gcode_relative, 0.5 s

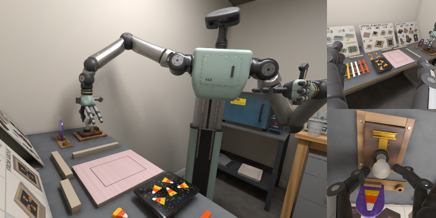R 239 -711 97, 1 0 -100, 40 92 1, 40, tips 0 -30 145, 23 102 129, 0 28 147, -23 102 129. L 424 137 346, 47 -88 -7, -88 -47 -5, 126, tips 0 76 145, 23 -74 147, 0 -74 147, -23 -74 147. Base. Camera 1000 -162 338, -98 -14 -17, -16 98 8

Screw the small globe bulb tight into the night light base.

T1 G91 G1 X-0.9 Y-0.1 Z0.2 A-0.4 B0.2 C62.1 S40.4
